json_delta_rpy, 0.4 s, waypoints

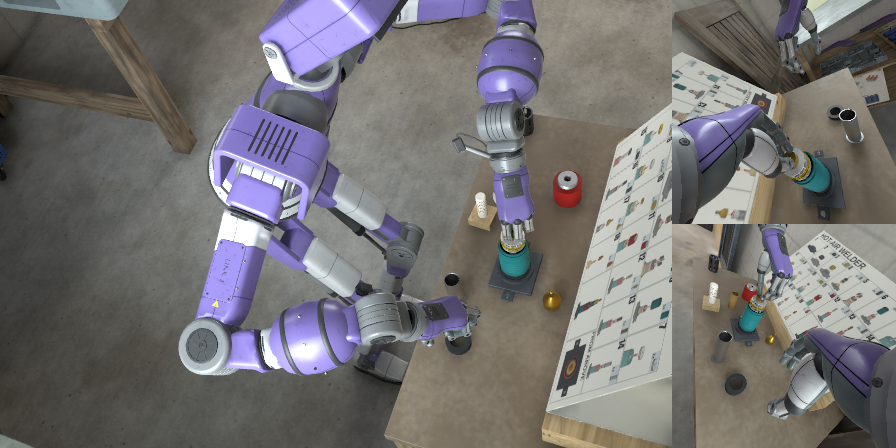R 381 -292 183, 1 0 -100, 71 71 1, 58, tips 15 10 124, 24 84 126, 6 83 125, -10 40 66. L 432 -53 170, 2 -2 -100, -43 90 -2, 6, tips 15 -36 124, 24 -58 125, 6 -57 124, -10 -41 66. Base. Camera 709 -817 1527, -38 42 -82, 91 35 -23

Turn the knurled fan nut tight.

{"right": {"position": {"x": 1.0, "y": -0.6, "z": -0.6}, "thumb": {"thumb_x": 0.1, "thumb_y": 0.1, "thumb_z": 0.0}, "index": {"index_x": 0.0, "index_y": 0.2, "index_z": 0.0}, "middle": {"middle_x": 0.0, "middle_y": 0.1, "middle_z": 0.0}, "ring": {"ring_x": 0.0, "ring_y": -0.2, "ring_z": -0.7}}, "left": {"position": {"x": 1.5, "y": 1.7, "z": -9.9}, "rotation": {"roll": -0.5, "pitch": 0.7, "yaw": -34.7}, "thumb": {"thumb_x": -0.8, "thumb_y": -0.2, "thumb_z": 0.2}, "index": {"index_x": 0.0, "index_y": 0.2, "index_z": -0.5}, "middle": {"middle_x": 0.0, "middle_y": -2.4, "middle_z": 2.6}, "ring": {"ring_x": 0.0, "ring_y": 0.0, "ring_z": 0.1}}, "base": {"forward": -0.1, "left": 0.2, "turn_left": 0.0}}
